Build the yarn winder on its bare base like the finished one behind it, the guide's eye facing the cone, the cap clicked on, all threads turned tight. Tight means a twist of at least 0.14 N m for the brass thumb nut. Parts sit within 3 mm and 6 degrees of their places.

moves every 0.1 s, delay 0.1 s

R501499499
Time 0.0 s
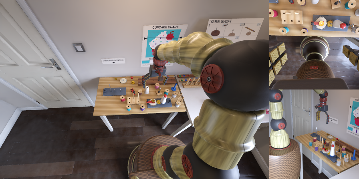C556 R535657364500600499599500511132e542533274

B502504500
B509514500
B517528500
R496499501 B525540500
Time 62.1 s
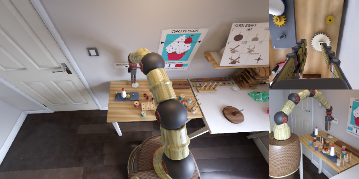C556 R499717425499600499488501599037e521589340

R512534514
R506525506
R502514501
hold
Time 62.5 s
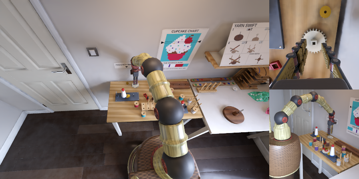C556 R502729429500600499488501599037e522598344

R501499498501499500500
hold
R501499499
R501500500
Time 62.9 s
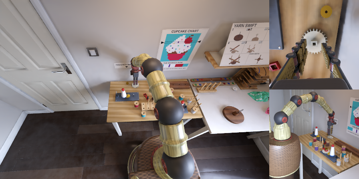C556 R502729429500600500487500599037e522598345

R501507499
R502515498500499500471
R502519498
R502516499
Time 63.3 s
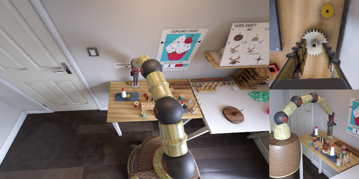C556 R503734429500600500486500599037e522602346

R501508500
hold
hold
hold
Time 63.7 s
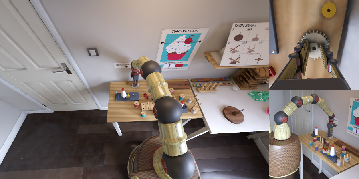C556 R503737429500600500486500599021e522604346

hold
hold
hold
R501490499
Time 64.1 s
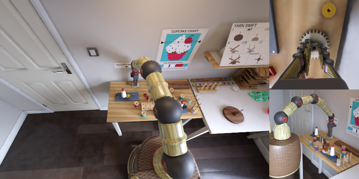C556 R503737429500600500486500599017e522604346

R501479498
R500465496
R500457490
R499456480500501500500
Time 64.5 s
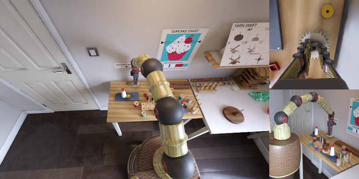C556 R502726427500600500486499599017e522595343

R498461467500503500500
R496473455499504500500
R496483449499504500500
R496496446499504500500
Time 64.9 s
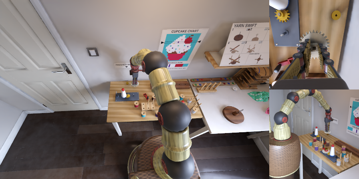C556 R501715412500600501490499600017e522578332

R496503448499504500500
R496509456499503500500
R498512466499503500500
R499515479
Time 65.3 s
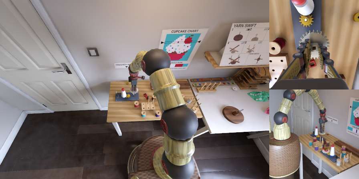C556 R499718395500600501495499600017e521572325

R500513490
R501508496
hold
Re497502507
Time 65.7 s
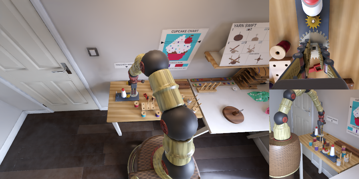C556 R499722392500600500496500600017e520573325

R501497499
hold
hold
R501499499500501500500
R501500499500503500500
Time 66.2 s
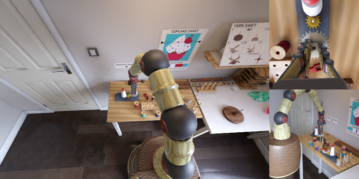C556 R498722392500600500496500600017e520573326

R501502499500504500500
R501503499
R501504499
R501504499
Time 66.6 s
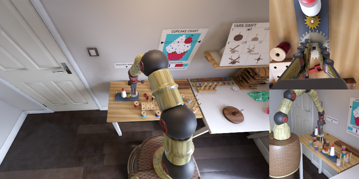C556 R498724392500600500500500600017e519574327

R501503499
R501503499
R501503500
R501504499
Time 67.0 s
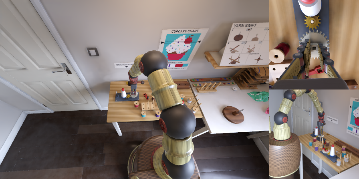C556 R498726392500600500500500600017e519576328

R501503499
R501504499
R501504499
R501504499
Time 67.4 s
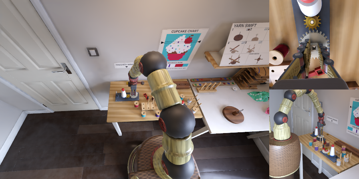C556 R498728392500600500500500600017e519577329

R501503499
R501503499
R501503499
R501504499500498500500
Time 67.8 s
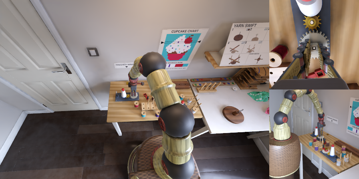C556 R498730392500600500500500600017e519579329

R501504499500497500500
R501504499500495500500
R501502499500496500500
R501501499
